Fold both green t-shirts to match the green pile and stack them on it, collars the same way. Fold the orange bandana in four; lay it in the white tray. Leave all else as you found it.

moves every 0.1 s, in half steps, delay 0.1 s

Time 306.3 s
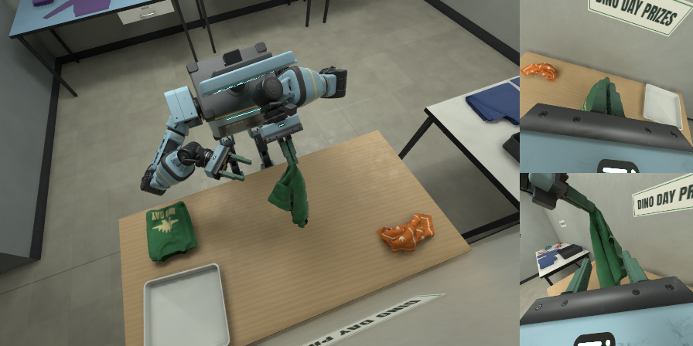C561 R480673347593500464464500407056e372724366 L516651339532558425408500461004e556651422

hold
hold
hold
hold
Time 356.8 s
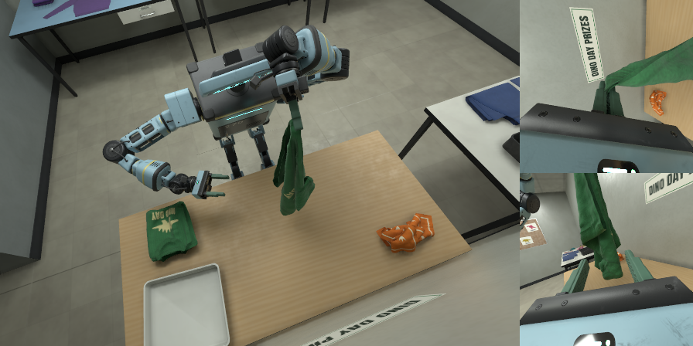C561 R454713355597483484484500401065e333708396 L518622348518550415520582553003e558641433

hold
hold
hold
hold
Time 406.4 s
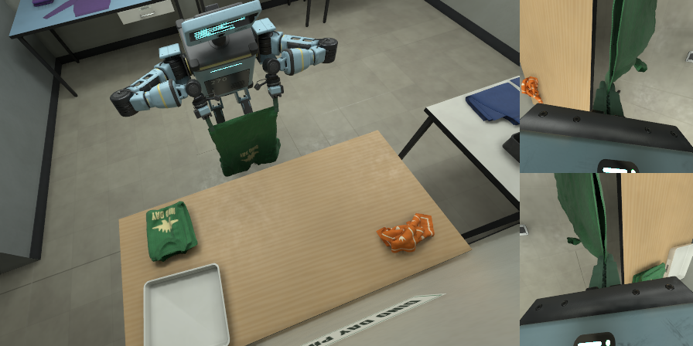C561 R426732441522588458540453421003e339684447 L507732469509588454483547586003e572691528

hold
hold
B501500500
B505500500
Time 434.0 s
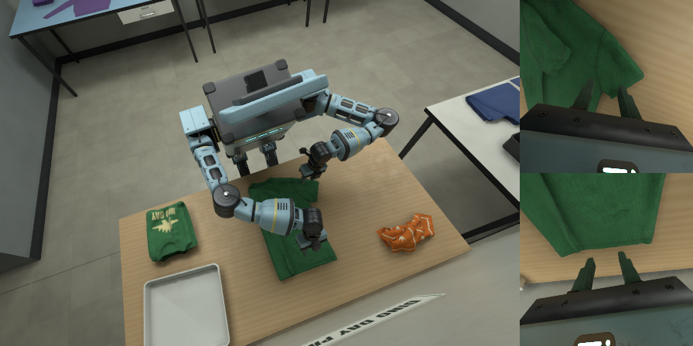C561 R541758298504595468593509537042e464695331 L544758382484598493591518537042e622704421

B501522510
B501516507
B501508504
hold
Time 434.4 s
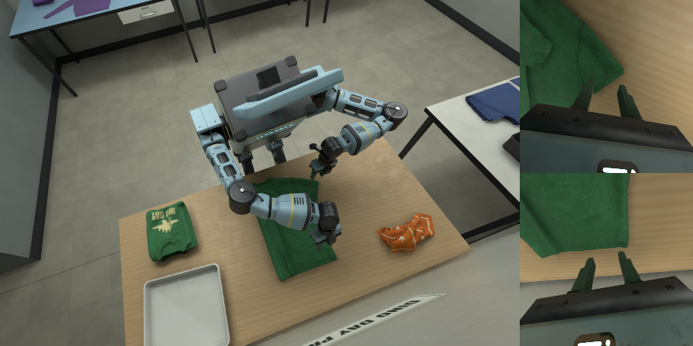C561 R551758302504595468592509539042e474695333 L553758386484598493590518539042e630704427

hold
hold
hold
hold
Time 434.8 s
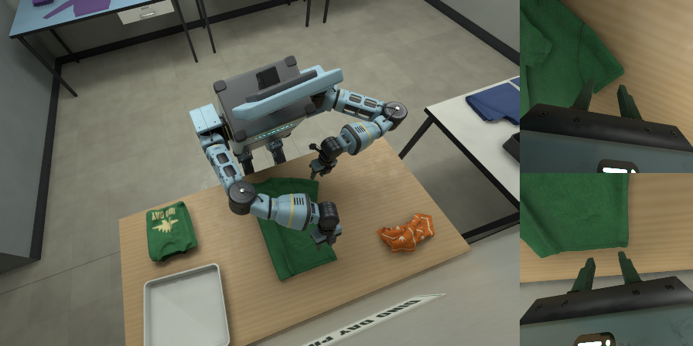C561 R551758302504595468592509539042e473695333 L552758385484598493590518539042e629704427

hold
hold
R515520495501502498500 L504520500502502494500
R532542490502506496500 L510542502504506491500
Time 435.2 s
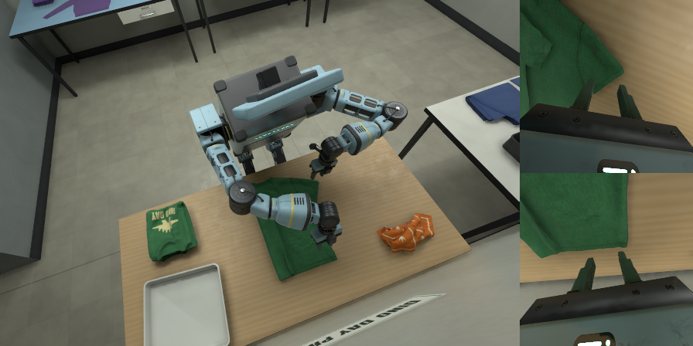C561 R553761301505595468592508538042e475696333 L553761385486599494591515538042e629705426

R540552488502506496500 L513552501505508489500
R540550488502506496500 L511550500505508489500
R537548489502506496500 L509548499505506489500
R534544490502506496500 L511544500502506490500
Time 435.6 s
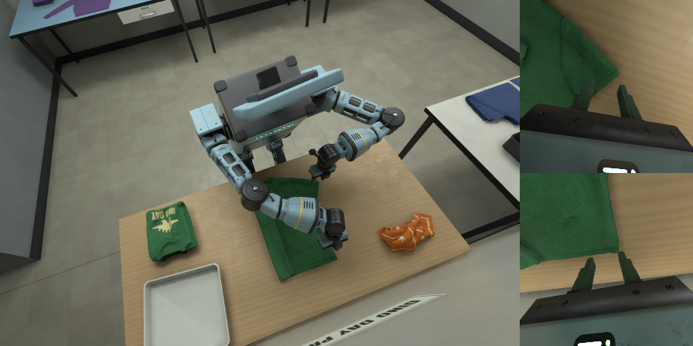C561 R561772298506595470594505533042e486704341 L555772385494600498594506534042e627710423

R522528494 L506528500500504494500
hold
hold
hold
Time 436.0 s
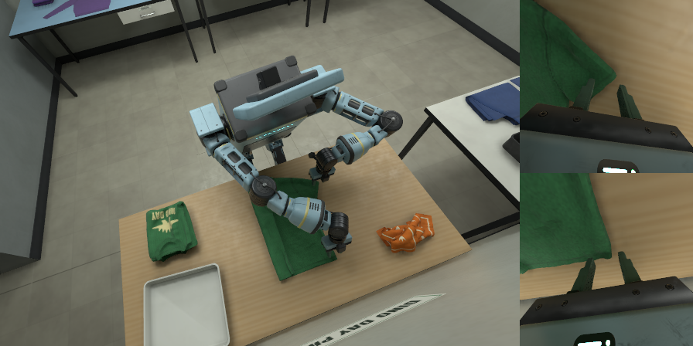C561 R563774298506595470594504533042e490707345 L556774386496600498594504533042e626711423

R502510496 L500510500
R500520494 L502522501
R502526496500502500500 L502528501
R501524498 L500526500
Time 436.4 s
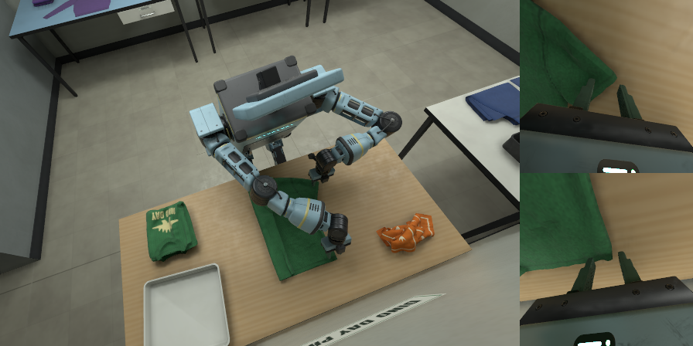C561 R563778297506595470595504532042e492710347 L556778386496600498594504533042e626713423

R501524498 L500526500
R501524498 L500524500
R499516502 L500514500e497500497
R500504500
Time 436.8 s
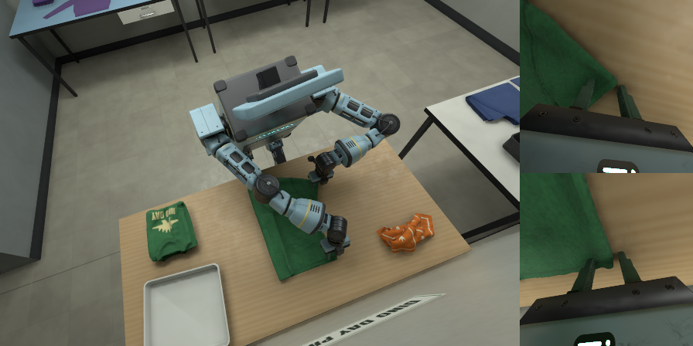C561 R563782297506595470595504532042e494712349 L556783386496600498594504533042e626715423

hold
hold
R496502498500500500492 L496504498502500501492
R493504497500500500484 L493504497502500501484
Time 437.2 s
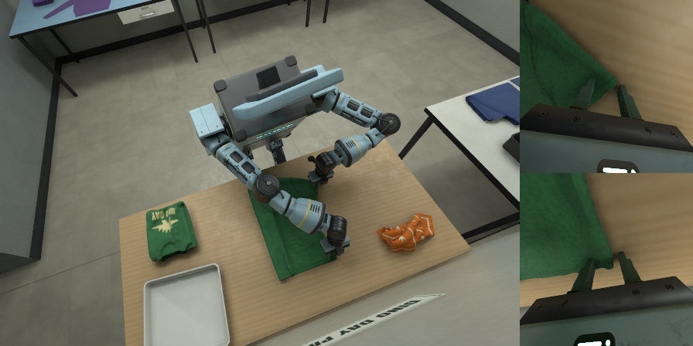C561 R563782297506595469595505532042e494712349 L556783386496600498594505533037e626715423

R491504496 L491504496
R493504497501500498490 L493504497501500498490
R493504497 L493504497500500500490
R493504497500500500492 L494504498500500500495
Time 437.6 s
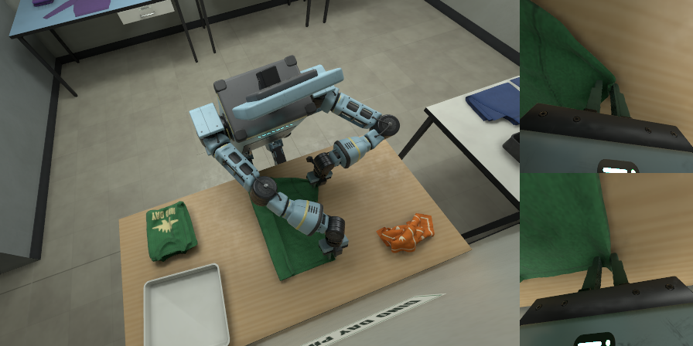C561 R561782296506595469595504532018e490712346 L554782385496600498594505533016e624715421

R493504495 L493504497
R494504498500500500495 L493504497501500498494
R489504495500500500495 L491504496500500500494
R487504495 L491504496
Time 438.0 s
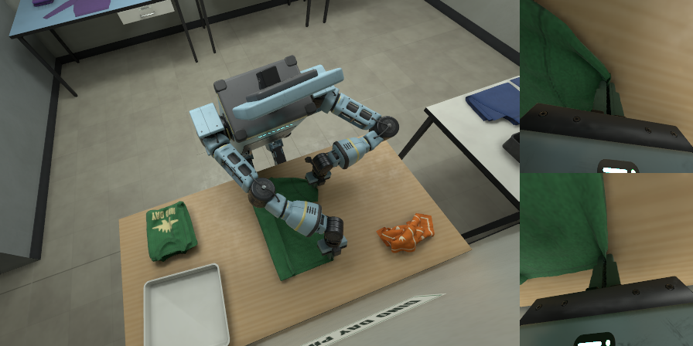C561 R560782296506595469595504532003e488711344 L552782384496600498595505532003e623716419

L493504497
hold
hold
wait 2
R496500498 L496490498501500498500
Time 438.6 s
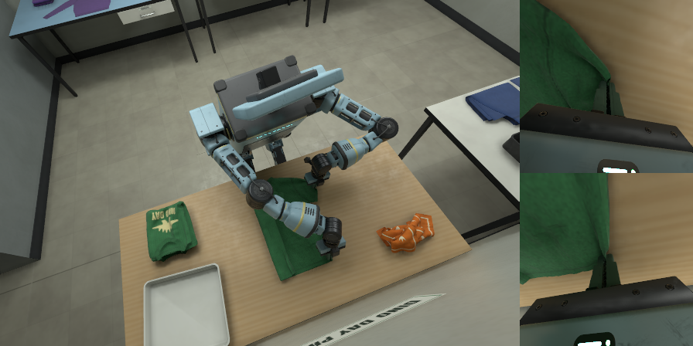C561 R559782296506595469595504532003e487711343 L551782384496600498594505532003e623716418

R496494498 L494474498
R496490498501500498500 L491464496
R497486501 L489462495
R498486499501500498500 L487460495501500498500
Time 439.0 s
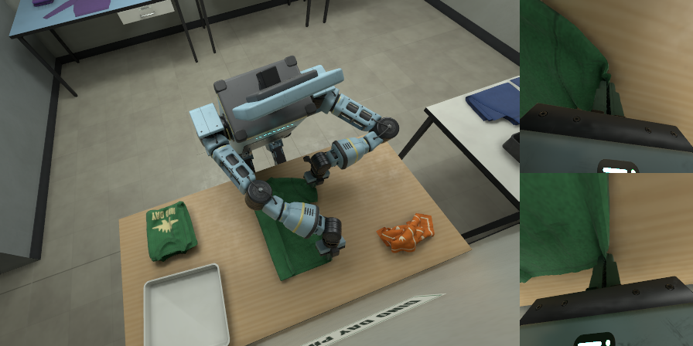C561 R558781295507595469595504532003e485710341 L550777383496600499595504532003e622713416

R496486498503498499500 L483456493502500496500
R494486498503498497500 L477452493502500496500
R493484497504500495500 L470452490502500496500
R488484497504500495500 L462452487502500494500
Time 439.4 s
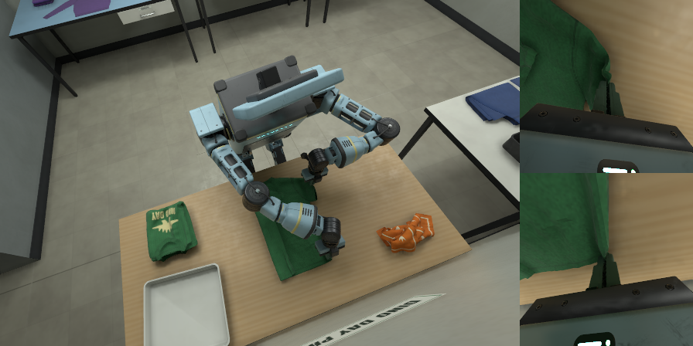C561 R557777295509595472595501533003e482708339 L545765382499600499595501532003e618708408

R484486496506498496500 L457454484503500493500e455468440
R482486492507498494500 L447460480503500493500e444468436
R480488492506500492500 L439466479503500493500
R479488493506500490500 L432472476503500493500
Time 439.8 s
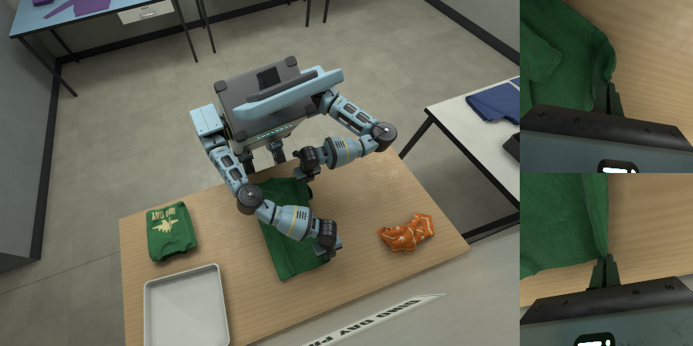C561 R554774294513596475594496533003e475706334 L535757378504600502595496532003e606702394

R477492493506498490500 L427480476502500490500
R476496490506498490500 L426492476501500492500
R475500492506498490500 L424502475503500493500
R477504493506498490500 L427514476503500493500
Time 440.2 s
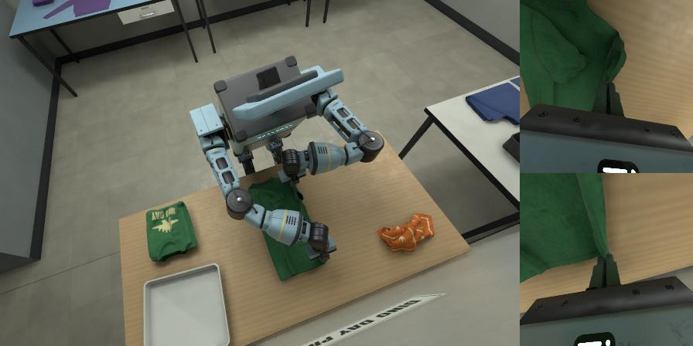C561 R548773292522596480593486534003e465707330 L517754372511599504594488532003e587700382

R477504493506498490500 L431522478502500494500
R481506494506498490500 L437528478502500496500
R483506493506498490500 L446530480500500496500
R487508495508498492500 L453536483500500496500
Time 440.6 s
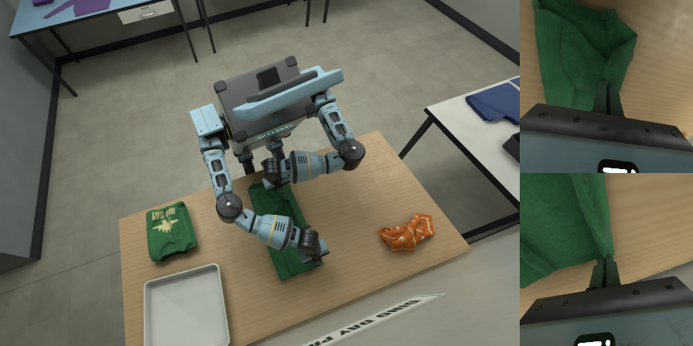C561 R544774291528595485591478534003e458709328 L505759368515599506593484532003e571703377

R489508495508498492500 L458540487
R491510496506498492500 L466542488501500498500
R491508496505500493500 L472538490501500498500
R493508497502500494500 L475536492501500498500
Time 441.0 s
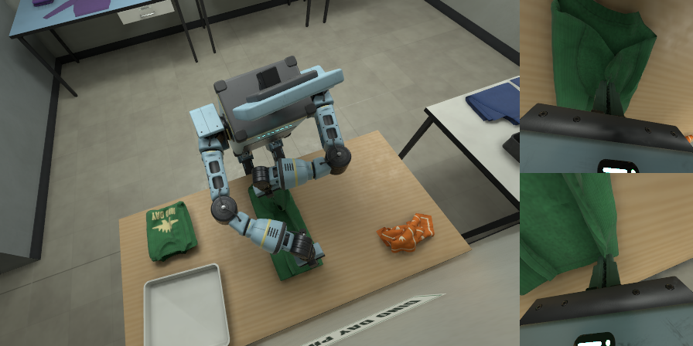C561 R541776290534593490589471534003e454711327 L496767365518598506593481532003e561707375

R494508498502500494500 L479534493499500497500
R494510500502500494500 L483534495
R494508498502500494500 L487530495501500498500
R498506499 L493518497
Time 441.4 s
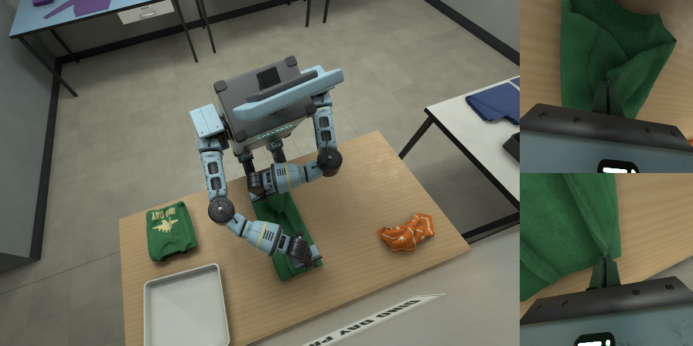C561 R540778289538592492588466534003e451713327 L491776364520598507592479532003e556711375

hold
L500500500
hold
hold
